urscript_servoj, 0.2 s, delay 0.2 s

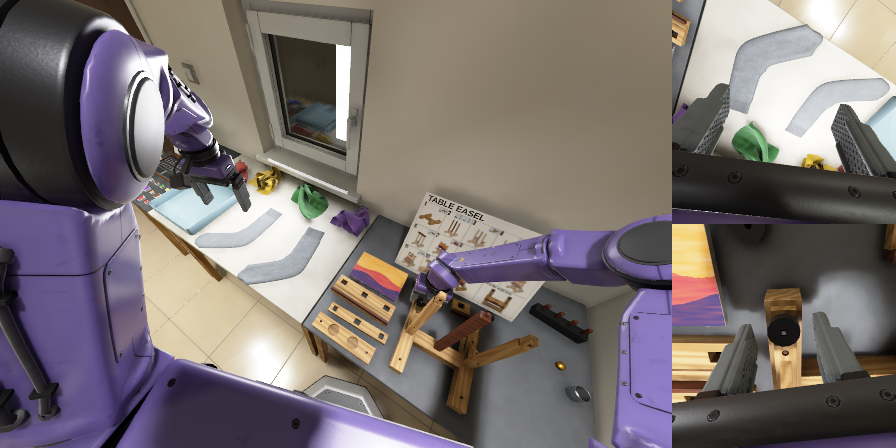R joints 111 19 23 101 101 35 59, 459 -189 74, 0 1 -100, -16 -99 -1, 52. L joints 158 -15 -32 108 48 -74 -19, 447 370 404, 0 0 -100, 0 100 0, 94. Torso joints 815. Base. Camera 126 18 787, 63 15 -77, 23 -97 0
servoj([1.9404, 0.3246, 0.4076, 1.7661, 1.7714, 0.6091, 1.0223]) # right
rq_move(114) # right
servoj([2.7600, -0.2688, -0.5508, 1.8930, 0.8321, -1.2842, -0.3295]) # left
rq_move(0) # left
set_torso([0.815])
set_base([0.000, 0.000, 0.0000])

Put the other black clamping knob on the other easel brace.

servoj([1.9172, 0.3762, 0.5306, 1.5926, 1.8358, 0.8323, 0.3775]) # right
servoj([2.7567, -0.2676, -0.5505, 1.8890, 0.8322, -1.2852, -0.3276]) # left
set_base([0.000, 0.000, -0.0001])
